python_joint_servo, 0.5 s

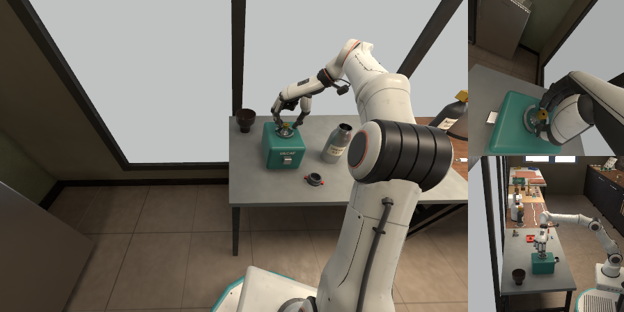R joints -2 32 61 5 105 -123, 671 158 192, -1 2 -100, 1 100 2, 39, tips 21 36 177, 34 96 178, 9 96 178, -14 57 94, -30 56 84. Torso joints 345. Base. Camera 19 181 633, 66 21 -72, 30 -95 0
arm.servo_j([-0.028, 0.557, 1.069, 0.094, 1.827, -2.142])
arm.gripper.move(0.039)
arm.move_thumb(0.021, 0.036, 0.177)
arm.move_index(0.034, 0.096, 0.178)
arm.move_middle(0.009, 0.096, 0.178)
arm.move_ring(-0.014, 0.057, 0.094)
arm.move_little(-0.030, 0.056, 0.084)
torso.move(0.345)
base.move(0.000, 0.000, 0.000)

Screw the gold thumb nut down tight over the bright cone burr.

arm.servo_j([-0.029, 0.558, 1.064, 0.090, 1.830, -2.139])
arm.gripper.move(0.011)
arm.move_thumb(0.022, 0.050, 0.176)
arm.move_index(0.034, 0.080, 0.178)
arm.move_middle(0.009, 0.081, 0.178)
arm.move_little(-0.031, 0.056, 0.084)
